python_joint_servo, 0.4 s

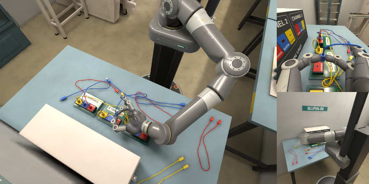R joints -64 100 -66 89 -140 -69 35, 576 -79 96, -5 -94 -35, -100 6 -2, 10, tips 0 -18 158, 30 94 177, 0 16 161, -30 95 176. Torso joints 902. Base. Camera 778 136 839, -44 -20 -87, -43 90 1
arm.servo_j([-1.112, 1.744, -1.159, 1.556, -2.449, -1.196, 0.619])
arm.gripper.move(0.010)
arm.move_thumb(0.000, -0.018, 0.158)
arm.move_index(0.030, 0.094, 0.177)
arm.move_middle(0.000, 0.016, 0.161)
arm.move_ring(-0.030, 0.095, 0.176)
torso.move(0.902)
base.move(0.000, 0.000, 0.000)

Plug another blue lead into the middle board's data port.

arm.servo_j([-1.041, 1.780, -1.168, 1.514, -2.460, -1.157, 0.576])
arm.gripper.move(0.000)
arm.move_thumb(0.000, -0.008, 0.153)
arm.move_index(0.030, 0.095, 0.176)
arm.move_middle(0.000, 0.000, 0.152)
arm.move_ring(-0.030, 0.094, 0.176)
